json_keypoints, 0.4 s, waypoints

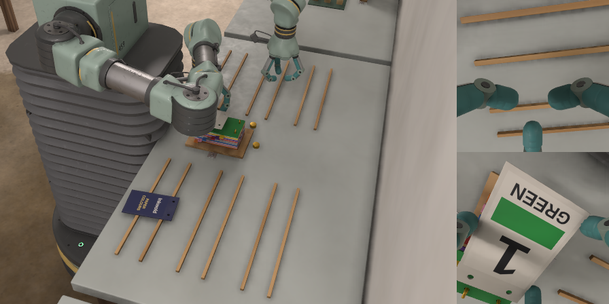R 329 -26 82, 0 0 -100, 1 100 0, 97, tips 0 -62 147, 47 28 147, -46 27 147. L 501 169 100, 0 0 -100, -39 92 0, 30, tips 0 23 132, 20 -11 132, -20 -12 132. Base. Camera 690 -1065 968, -19 70 -69, 96 29 2
{"right": {"points": [328.4, -26.6, 201.6, 328.5, -84.8, 81.4, 329.4, 32.6, 81.8], "thumb": [0.0, -62.1, 146.6], "index": [47.1, 27.9, 146.7], "middle": [-46.0, 26.8, 146.7]}, "left": {"points": [501.8, 169.4, 219.8, 491.7, 191.9, 99.8, 511.1, 145.9, 99.9], "thumb": [0.0, 23.1, 132.5], "index": [19.8, -11.0, 132.2], "middle": [-20.0, -11.8, 132.3]}, "base": [0.0, 0.0, 0.000]}

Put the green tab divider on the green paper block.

{"right": {"points": [373.8, -25.8, 198.6, 374.0, -81.9, 78.0, 373.5, 32.8, 79.2], "thumb": [0.0, -59.8, 146.7], "index": [46.6, 26.6, 146.7], "middle": [-46.2, 25.7, 146.7]}, "left": {"points": [501.8, 169.4, 219.9, 491.9, 191.6, 99.8, 511.0, 146.0, 100.0], "thumb": [0.0, 22.6, 132.7], "index": [20.0, -10.7, 132.6], "middle": [-19.8, -11.0, 131.9]}, "base": [0.0, 0.1, 0.000]}
